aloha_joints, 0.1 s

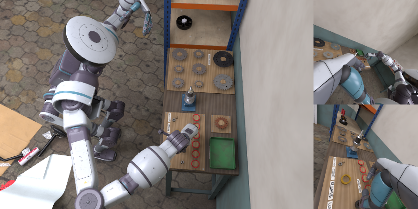R joints 132 71 -94 121 97 -53 -9, 647 -229 881, 1 0 -100, 55 84 1, 19, tips 24 31 133, 25 86 135, 9 54 92. L joints 35 54 60 141 141 -87 73, 296 269 1151, -40 -86 -31, -92 35 19, 119, tips 21 14 152, 30 -130 154, 6 -130 154. Torso joints 275. Base. Camera 604 -826 2341, -9 47 -88, 99 14 -2
[0.602, 0.951, 1.040, 2.468, 2.465, -1.523, 1.278, 1.00, 0.021, 0.014, 0.152, 0.030, -0.130, 0.154, 0.006, -0.130, 0.154, 2.304, 1.242, -1.638, 2.114, 1.701, -0.928, -0.152, 0.16, 0.024, 0.031, 0.133, 0.025, 0.086, 0.135, 0.009, 0.054, 0.092, 0.275, 0.000, 0.000, 0.000]

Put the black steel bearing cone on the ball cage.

[0.601, 0.949, 1.038, 2.467, 2.464, -1.525, 1.275, 1.00, 0.021, 0.013, 0.152, 0.030, -0.130, 0.154, 0.006, -0.130, 0.154, 2.254, 1.293, -1.633, 2.073, 1.754, -0.928, -0.294, 0.16, 0.024, 0.030, 0.133, 0.026, 0.086, 0.135, 0.009, 0.055, 0.092, 0.276, 0.000, 0.000, 0.000]
